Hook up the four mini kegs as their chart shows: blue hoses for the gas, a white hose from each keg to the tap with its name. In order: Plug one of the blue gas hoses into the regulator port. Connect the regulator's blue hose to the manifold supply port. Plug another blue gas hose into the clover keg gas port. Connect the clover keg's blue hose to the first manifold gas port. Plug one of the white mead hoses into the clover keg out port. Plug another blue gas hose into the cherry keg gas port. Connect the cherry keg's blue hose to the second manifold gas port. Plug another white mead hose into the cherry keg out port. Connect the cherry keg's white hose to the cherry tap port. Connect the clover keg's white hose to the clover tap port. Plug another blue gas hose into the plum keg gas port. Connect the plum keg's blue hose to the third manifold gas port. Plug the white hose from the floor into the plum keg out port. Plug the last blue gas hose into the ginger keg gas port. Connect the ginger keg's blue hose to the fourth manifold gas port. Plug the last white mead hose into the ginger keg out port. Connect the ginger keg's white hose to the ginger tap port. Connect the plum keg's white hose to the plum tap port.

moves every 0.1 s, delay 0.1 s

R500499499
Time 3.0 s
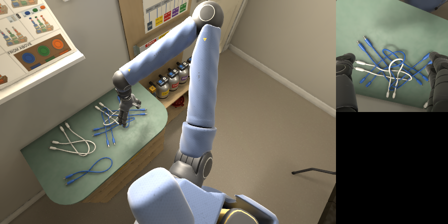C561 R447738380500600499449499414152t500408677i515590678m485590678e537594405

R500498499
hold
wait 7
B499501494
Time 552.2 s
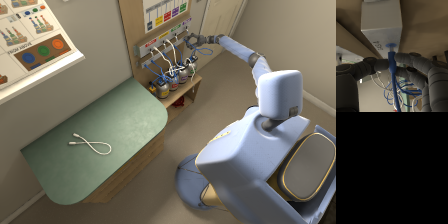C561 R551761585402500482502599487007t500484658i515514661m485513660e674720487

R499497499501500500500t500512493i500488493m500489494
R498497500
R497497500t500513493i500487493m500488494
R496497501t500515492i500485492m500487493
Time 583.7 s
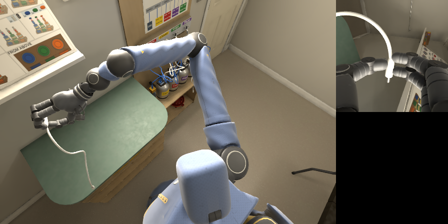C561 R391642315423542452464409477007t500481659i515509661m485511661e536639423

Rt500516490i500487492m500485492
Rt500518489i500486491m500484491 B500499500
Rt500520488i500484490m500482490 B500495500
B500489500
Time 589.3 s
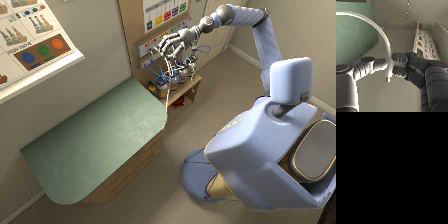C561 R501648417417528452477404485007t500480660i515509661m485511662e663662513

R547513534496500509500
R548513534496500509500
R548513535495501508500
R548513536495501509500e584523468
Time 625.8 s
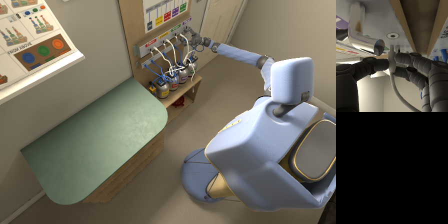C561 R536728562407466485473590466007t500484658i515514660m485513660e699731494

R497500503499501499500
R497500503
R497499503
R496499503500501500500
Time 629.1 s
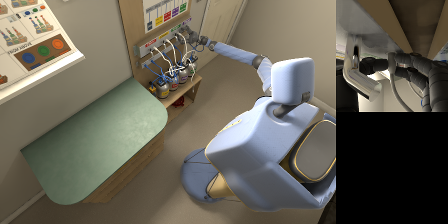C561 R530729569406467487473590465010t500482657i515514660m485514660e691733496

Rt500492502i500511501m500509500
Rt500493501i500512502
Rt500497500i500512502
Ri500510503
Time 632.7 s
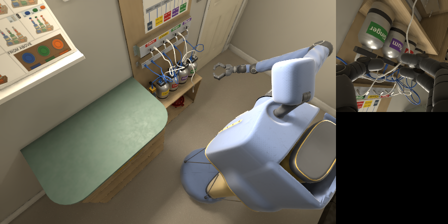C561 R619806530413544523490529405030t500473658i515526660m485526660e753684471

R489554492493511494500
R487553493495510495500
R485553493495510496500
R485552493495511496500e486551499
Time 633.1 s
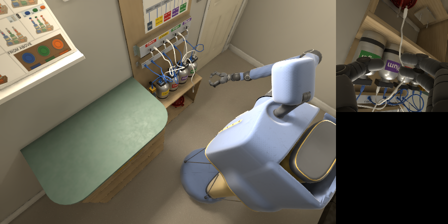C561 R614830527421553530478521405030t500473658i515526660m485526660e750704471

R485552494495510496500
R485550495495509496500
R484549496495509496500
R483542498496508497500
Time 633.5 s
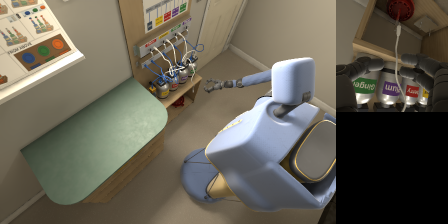C561 R608852525428559536466515407030t500473658i515526660m485526660e743724469

R481536501498506498500
R481530504499504498500
R480527506499503498500
R481523507
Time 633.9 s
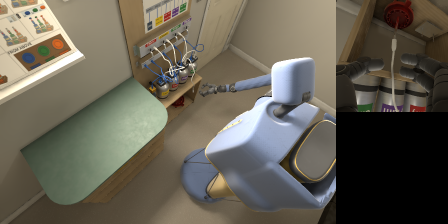C561 R601866526432562539460512409030t500473658i515526660m485526660e737737468

R483521505499502499500
R488515503
R492508502
R497503502
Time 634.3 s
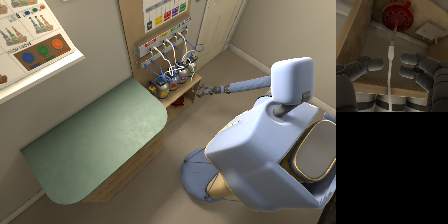C561 R594876528433563540457511410030t500473658i515526660m485526660e729748467

R498500500500501500500
hold
hold
R497500501
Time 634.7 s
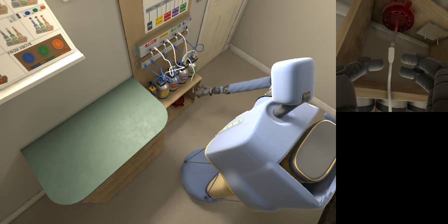C561 R593877529434563540457511411030t500473658i515526660m485526660e729749467

R494503503t500502500i500499500m500499500
R489506506t500501500
R487509509t500502499i500498499m500498499
R485510510t500504498i500496499m500496499e482514504
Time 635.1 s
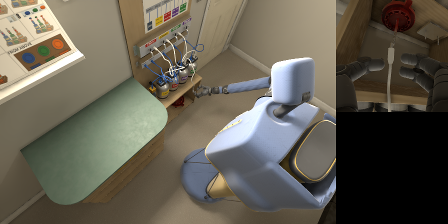C561 R591878530434563540457511411028t500474658i515525660m485525660e726751467

R485509510t500499501i500500501m500500501
R487506508t500498501i500501501
R491504505m500501501
R496502502
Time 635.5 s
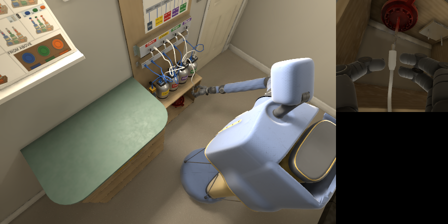C561 R584883534433563540457511411027t500474658i515524660m485524660e719757468

Rt500504500i500496500m500496500
R500498499t500506500i500495500m500495500
Ri500495500m500495500
Rt500503500i500495500m500495500
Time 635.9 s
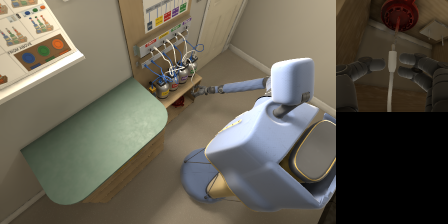C561 R584884535434563540457511411022t500477658i515521660m485522660e718757468

Rt500502500i500495500m500495500
Rt500503500i500495500m500495500
Rt500503500i500495500m500495500
Rt500504500i500495500m500495500
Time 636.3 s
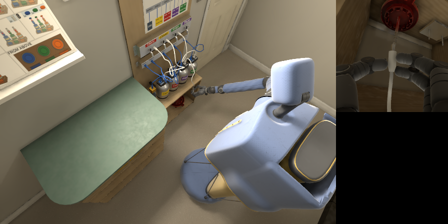C561 R584884535434563540457511411012t500481659i515516660m485516660e718757468

Rt500499500i500499500m500499500
Rt500506496i500495497m500495497
Rt500512492i500490494m500490494
Rt500517489i500486491m500487491
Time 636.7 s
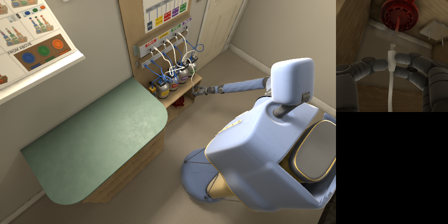C561 R584884535434563540457511411009t500482659i515514661m485513660e718757468

Rt500517490i500485491m500486492
Rt500516491i500486492m500487493
Rt500512493i500489494m500490495
hold
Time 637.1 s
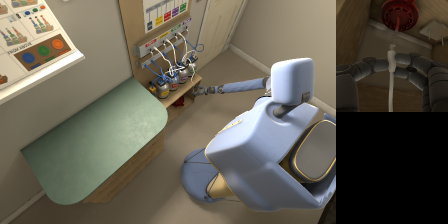C561 R584884535434563540457511411007t500483658i515514660m485512659e718757468

Rm500490495
hold
hold
R503496497
R508492495501500500500
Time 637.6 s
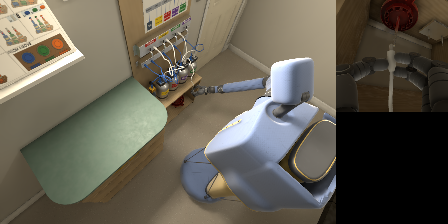C561 R584884535434563540457511411007t500483658i515514660m485512660e718757468

R515487491
R520481488501499500500
R523474486503494502500
R524467485506489503500t500514492i500487493m500489494
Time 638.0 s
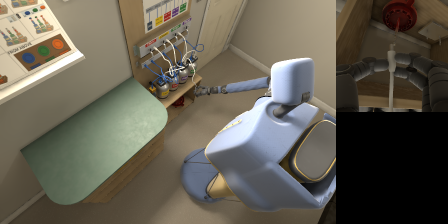C561 R592876530432562540459513410007t500483658i515514660m485512660e727749468

R522459485509483505500t500516491i500486492m500487493
R520453486512478508500t500517490i500484491m500486492
R519450487515475510500
R518449487517475511500t500517490
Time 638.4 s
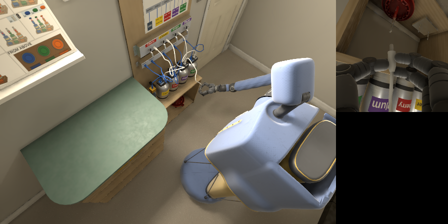C561 R599861525420552530479523405007t500483658i515514660m485512660e736737469

R517448489518477512500
R515446493519479514500
R513443500518481514500
R511441506518484514500
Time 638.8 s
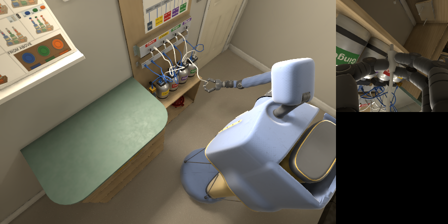C561 R606839521406532514502546411007t500484658i515514661m485512660e744723470

R508439512517487514500
R507438516517489514500
R507437519517491515500
R506437518517492515500
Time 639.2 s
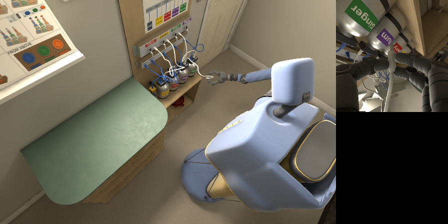C561 R610811527400510502506568427007t500484658i515514661m485512660e747713471

R505437517517493516500e497500503
R504436519517494516500
R500438522515496515500
R495438524513497513500
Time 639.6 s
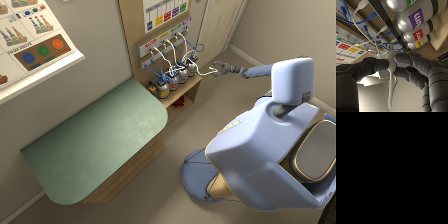C561 R612785535401490494496583444007t500484658i515514661m485512660e746710472

R489438528510498511500
R485437531509499510500t500516491i500485492m500487493
R482438532508500509500t500514492i500486493m500488494
R481438532507500508500t500513493i500488494m500489495
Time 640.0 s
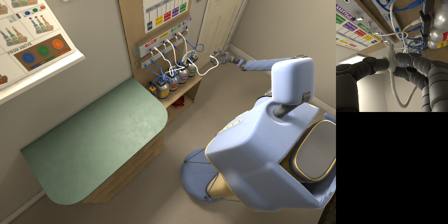C561 R606760548403478490485588456007t500484658i515514661m485512660e744711475

R480440532506500507500i500487493m500489494
R478444532506500507500
R471452533505501506500
R462463534504501504500t500515491i500486492m500487493
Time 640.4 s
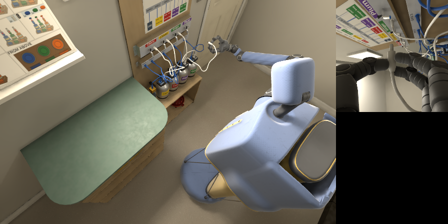C561 R596738561406470487476590463007t500484658i515514661m485512660e736714480

R451475535t500517490i500484491m500486492e460529519
R445485535m500485492e454536518
R445491533500501500500e450533519
R451493531
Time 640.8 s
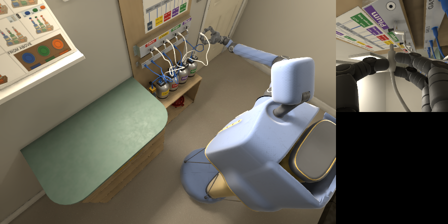C561 R578731574407468486474590465007t500484658i515514661m485512660e723723485

R461495526
R472497521
R483498513
R490499507
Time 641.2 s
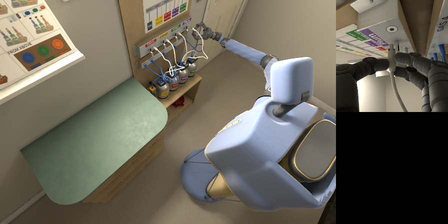C561 R562729585407467486474590465007t500484658i515514661m485512660e704729493

R496499503
Rt500515491i500486492m500488493
Rt500513493i500488493m500489494
R500498498
hold
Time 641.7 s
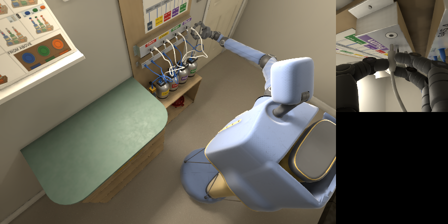C561 R561729586406468487474590465007t500484658i515514661m485512660e703729494

hold
hold
R501498498
hold
R500498498
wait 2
R499498499
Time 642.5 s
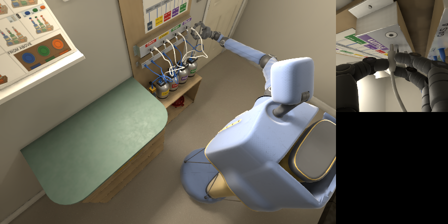C561 R561729586406468487474590465007t500484658i515514661m485512660e703729494

R498498501
R497498502
R497498502
R497498502
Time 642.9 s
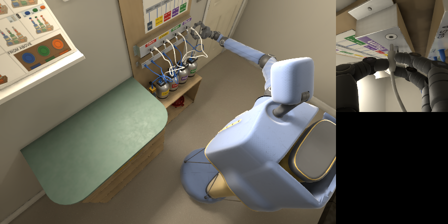C561 R560730587406468487474590465007t500484658i515514661m485512660e701729494

R497498502
R496498502
R496498502
R497498502
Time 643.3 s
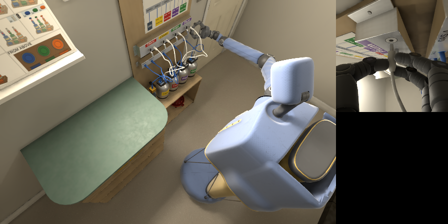C561 R558730589406468487474590465007t500484658i515514661m485512660e699729495

R498498502
R498497502
R497497501
R497497501
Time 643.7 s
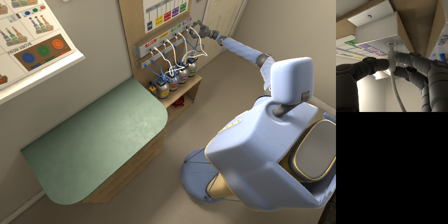C561 R558730590406468487474590465007t500484658i515514661m485512660e698729496

R497498501
R497498501
Ri500487493
Rt500515491i500485492m500487493
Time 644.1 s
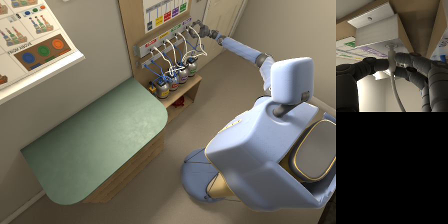C561 R557730591406468487474590465007t500484658i515514661m485512660e696729496

Rt500517490i500484491m500486492
Ri500483491m500485492
R498498500
R497498501
R495498501
R494497502
